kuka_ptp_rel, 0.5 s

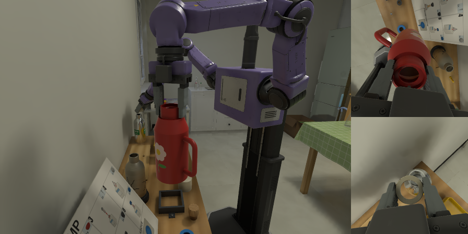R joints 152 37 6 119 -91 -60 134, 521 -412 234, 42 -49 -77, -76 -64 -1, 45. L joints 154 18 8 75 10 -97 80, 551 323 430, 0 0 -100, 73 -68 0, 53. Torso joints 810. Base. Camera 694 763 564, -32 -90 -31, -94 34 -1

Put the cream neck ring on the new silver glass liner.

R: PTP_REL {A1 -1.14, A2 1.67, A3 -1.33, A4 -1.80, A5 -2.28, A6 1.53, A7 -1.57}
R: GRIP(42.1)
L: PTP_REL {A1 0.17, A2 -0.05, A3 0.01, A4 0.20, A5 -0.02, A6 0.06, A7 0.07}
L: GRIP(43.2)
